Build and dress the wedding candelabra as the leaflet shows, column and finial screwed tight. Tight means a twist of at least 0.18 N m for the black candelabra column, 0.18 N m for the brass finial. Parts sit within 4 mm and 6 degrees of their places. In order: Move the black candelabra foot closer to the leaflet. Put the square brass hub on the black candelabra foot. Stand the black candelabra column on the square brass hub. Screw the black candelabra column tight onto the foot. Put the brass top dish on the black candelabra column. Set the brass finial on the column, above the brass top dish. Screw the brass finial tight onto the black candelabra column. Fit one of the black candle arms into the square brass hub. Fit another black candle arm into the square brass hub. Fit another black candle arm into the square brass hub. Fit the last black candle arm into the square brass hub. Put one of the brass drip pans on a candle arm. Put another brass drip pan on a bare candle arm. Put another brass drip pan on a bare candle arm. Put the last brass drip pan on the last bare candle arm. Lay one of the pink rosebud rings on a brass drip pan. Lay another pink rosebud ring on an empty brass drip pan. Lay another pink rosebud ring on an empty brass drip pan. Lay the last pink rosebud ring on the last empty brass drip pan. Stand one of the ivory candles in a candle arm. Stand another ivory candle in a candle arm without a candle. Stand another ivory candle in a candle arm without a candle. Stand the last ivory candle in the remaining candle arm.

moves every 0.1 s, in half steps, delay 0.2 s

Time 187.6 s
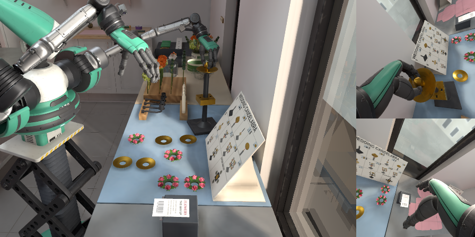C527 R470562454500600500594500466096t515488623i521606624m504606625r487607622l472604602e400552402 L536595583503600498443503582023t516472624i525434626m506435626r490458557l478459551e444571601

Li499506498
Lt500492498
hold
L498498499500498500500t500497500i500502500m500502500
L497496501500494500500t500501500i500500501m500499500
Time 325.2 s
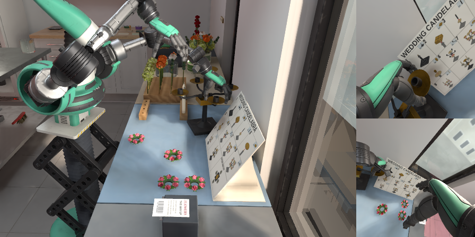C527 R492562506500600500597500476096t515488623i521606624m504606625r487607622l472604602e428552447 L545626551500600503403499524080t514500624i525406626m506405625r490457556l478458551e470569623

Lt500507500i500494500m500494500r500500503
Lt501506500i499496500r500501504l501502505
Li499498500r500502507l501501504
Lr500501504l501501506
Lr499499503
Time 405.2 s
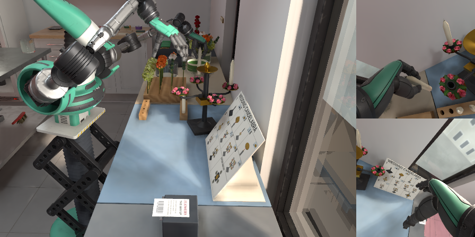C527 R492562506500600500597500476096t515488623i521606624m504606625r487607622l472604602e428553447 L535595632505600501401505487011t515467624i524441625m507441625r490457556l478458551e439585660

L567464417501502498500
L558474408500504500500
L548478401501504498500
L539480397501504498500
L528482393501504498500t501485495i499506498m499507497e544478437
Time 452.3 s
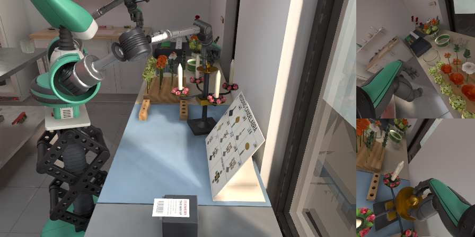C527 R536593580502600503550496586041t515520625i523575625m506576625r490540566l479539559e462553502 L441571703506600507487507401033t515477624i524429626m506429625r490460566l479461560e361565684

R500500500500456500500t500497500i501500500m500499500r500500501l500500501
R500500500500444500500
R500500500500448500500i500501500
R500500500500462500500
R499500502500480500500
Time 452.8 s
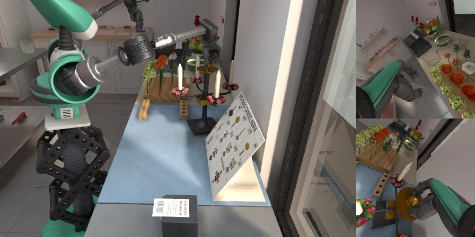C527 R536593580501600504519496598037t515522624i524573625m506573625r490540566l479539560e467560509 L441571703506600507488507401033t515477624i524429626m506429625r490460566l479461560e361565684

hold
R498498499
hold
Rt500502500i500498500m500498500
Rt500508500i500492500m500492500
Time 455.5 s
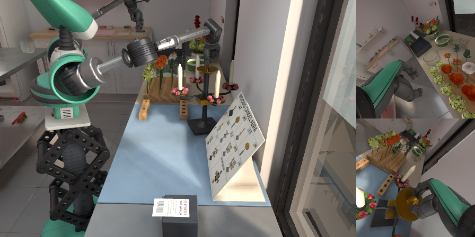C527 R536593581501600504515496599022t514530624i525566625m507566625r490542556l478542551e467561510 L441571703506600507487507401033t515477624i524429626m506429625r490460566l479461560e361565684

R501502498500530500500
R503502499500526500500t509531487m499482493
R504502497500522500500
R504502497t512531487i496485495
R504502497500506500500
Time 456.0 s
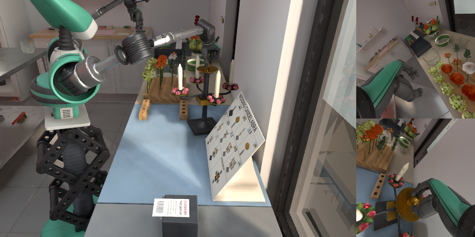C527 R535593581501600504541496591021t509530623i525564625m508567625r490543556l478542551e464556503 L441571703506600506488507401033t515477624i524429626m506429625r490460566l479461560e361565684

Rt515531487m497481492
hold
hold
R504502497499510502500t516532486i497484494
R504502497499518502500
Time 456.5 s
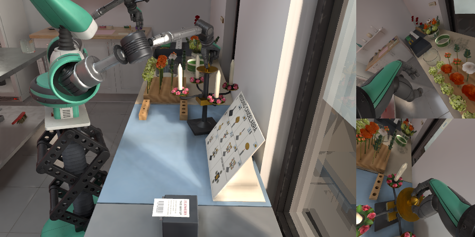C527 R535593581502600504542496590021t509530623i524564625m506567625r490543556l478542551e463555502 L441571703506600506488507401033t515477624i524429626m506429625r490460566l479461560e361565684

R504502497498522499500t517532486
R504502497498520499500
R504502497500514500500t518532486i495484494
hold
Rt520532486i495483494
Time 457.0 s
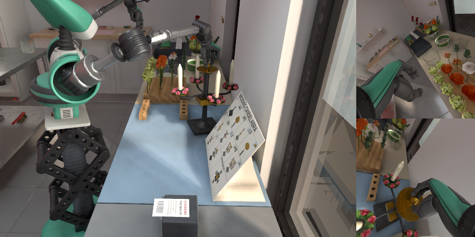C527 R535593581502600504554496584020t509531623i526564625m505566625r490543556l478542551e462552502 L441571703506600506488507401033t515477624i524429626m506429625r490460566l479461560e361565684

hold
Rt514525491i497487496m500486494
Rt505509498i498495499m500495498
Rt499500500i500501500m500501500
Rt500499500
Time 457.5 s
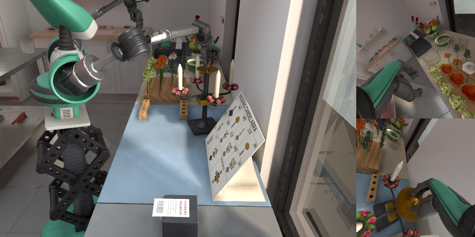C527 R535593581502600504554496584021t509530623i526565625m505566625r490543556l478542551e462552502 L441571703506600506487507401033t515477624i524429626m506429625r490460566l479461560e361565684

Rt500498500i500501500m500502500
Rt500498500i499501500m500502500
Rt501493500i499505500m500506500r500499501l500499501
Rt504491501i499509500m501507500r500497503l500500503
Rt505492501i498508500m501504500r500498506l500499503
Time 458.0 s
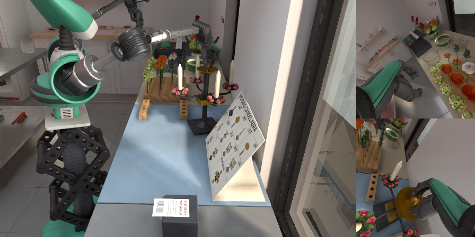C527 R536594580502600503555496583026t508528623i526568626m505569625r490542556l478542551e461552502 L442571703506600507487507401033t515477624i524429626m506429625r490460566l479461560e361565684

Rt505496501i499503500l501498506
Ri499499500r500500503
Rr500500502l500500503
Rr500500502l500500502
Rr500500502
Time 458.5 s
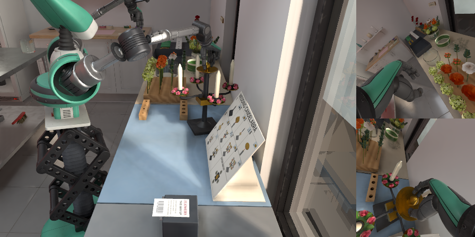C527 R536593580502600503555496583040t514519624i524575626m506574625r490540563l478540558e461552502 L441571703506600507487507401033t515477624i524429626m506429625r490460566l479461560e361565684

Rr500500502
R500496500t501498500i500502500m500503500r500500502l501500501
R500484500500498500500t501492500i500508500m500508500
R500468500498496499500t500487500i500513500m500513500
R500446500498494499500t500487500i500512500m500512500
R496426500500490500500
R482410500500486500500
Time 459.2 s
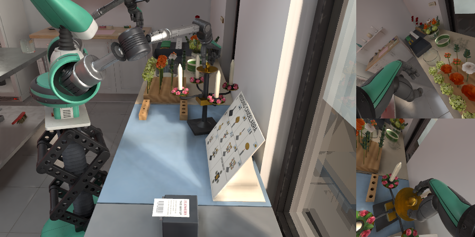C527 R536590580502600503554496584054t515513625i524582626m506581625r490540566l479539559e461552503 L441571703506600507487507401033t515477624i524429626m506429625r490460566l479461560e361565684

R466406501500482500500i500501500
R445412502500480500500
R432422502500478500500
R435436501500480500500e478472489
R446448500501484503500e481476493
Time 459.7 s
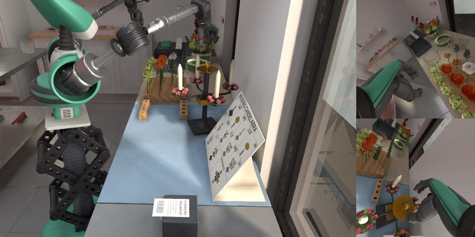C527 R529569581502600503543496590070t515504624i524589626m506589625r490540566l479539559e459547506 L442571703506600507487507401033t515477624i524429626m506429625r490460566l479461560e361565684

R469470500499490502500e487486498
hold
hold
hold
hold
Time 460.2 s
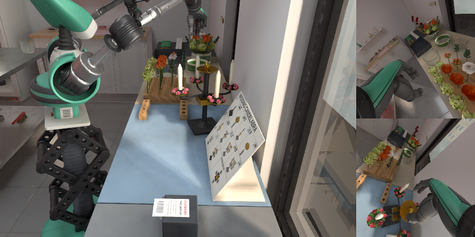C527 R518558581501600503532497595070t515504624i524589626m506589625r490540566l479539559e455542505 L441571703506600507488507401033t515477624i524429626m506429625r490460566l479461560e361564684

hold
hold
hold
hold
hold
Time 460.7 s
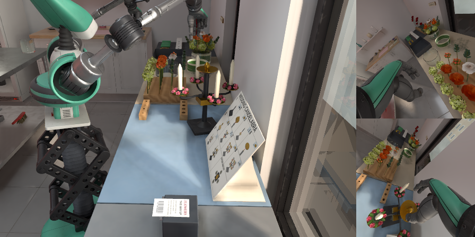C527 R518558581501600503532497595070t515504624i524589626m506589625r490540566l479539559e455542505 L441571703506600507488507401033t515477624i524429626m506429625r490460566l479461560e361564684

hold
hold
hold
hold
hold
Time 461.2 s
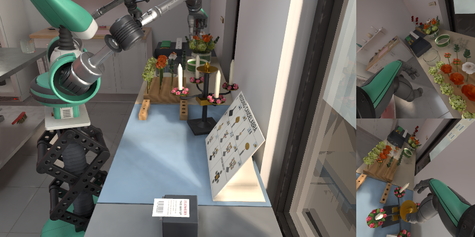C527 R518558581501600503532497595070t515504624i524589626m506589625r490540566l479539559e455542505 L441571703506600507487507401033t515477624i524429626m506429625r490460566l479461560e361564684

hold
hold
hold
hold
hold
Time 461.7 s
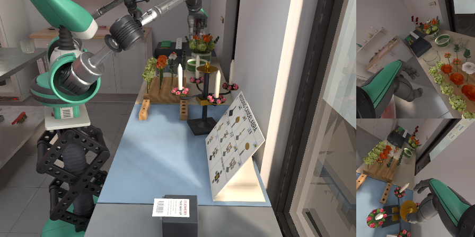C527 R518558581501600503532497595070t515504624i524589626m506589625r490540566l479539559e455542505 L441571703506600507487507401033t515477624i524429626m506429625r490460566l479461560e361564684

done
